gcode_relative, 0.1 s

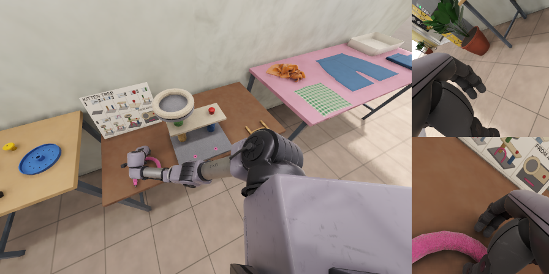R 603 -411 704, 0 0 -100, 46 -89 0, 48, tips 15 15 124, 23 78 125, 5 79 125, -11 40 66, -27 38 59. L 469 390 798, 15 19 -97, -99 4 -15, 54, tips 16 -12 124, 24 -81 126, 5 -81 125, -11 -40 66, -27 -37 59. Base. Head -84 56. Camera 168 -71 1521, 6 -56 -83, -99 -11 0

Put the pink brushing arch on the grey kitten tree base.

T1 G91 G1 X-0.1 Y0.0 Z-0.7 A0.0 B0.1 C0.0 S47.7
